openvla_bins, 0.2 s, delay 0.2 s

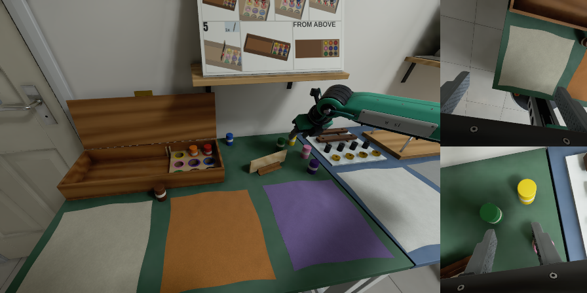R 302 -42 684, -8 40 91, 99 -10 13, 46. L -425 -68 271, 0 81 59, 98 -12 17, 110. Base. Head -12 36. Camera 463, 0 -81 -59

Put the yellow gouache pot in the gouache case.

128 127 154 128 128 128 106 128 128 128 128 128 128 255 128 128 128 128 128
